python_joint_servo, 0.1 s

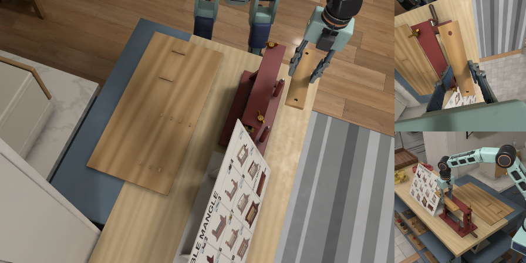R joints -23 29 -7 81 -3 64 33, 584 150 283, 13 -7 -99, 26 97 -4, 47. Torso joints 437. Base. Camera 1169 -136 1108, -42 2 -91, -8 100 5
arm.servo_j([-0.405, 0.513, -0.125, 1.415, -0.054, 1.114, 0.576])
arm.gripper.move(0.047)
torso.move(0.437)
base.move(0.000, 0.000, 0.000)

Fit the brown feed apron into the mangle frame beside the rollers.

arm.servo_j([-0.464, 0.732, -0.128, 1.138, -0.086, 1.309, 0.646])
arm.gripper.move(0.036)
